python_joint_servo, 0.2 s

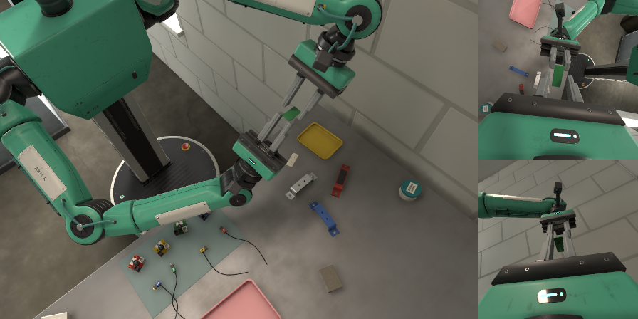R joints 62 5 -67 72 -140 -45 -133, 667 165 379, 14 61 78, 97 6 -22, 19. L joints 134 -16 142 67 59 103 71, 668 201 395, -16 -50 -85, -97 -5 22, 33. Torso joints 648. Camera 954 -145 945, -43 28 -86, 67 73 -10
right.servo_j([1.079, 0.088, -1.164, 1.253, -2.444, -0.792, -2.316])
right.gripper.move(0.019)
left.servo_j([2.340, -0.277, 2.482, 1.170, 1.037, 1.799, 1.238])
left.gripper.move(0.033)
torso.move(0.648)

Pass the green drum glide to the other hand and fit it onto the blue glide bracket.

right.gripper.move(0.000)
left.servo_j([2.329, -0.308, 2.462, 1.161, 1.004, 1.794, 1.245])
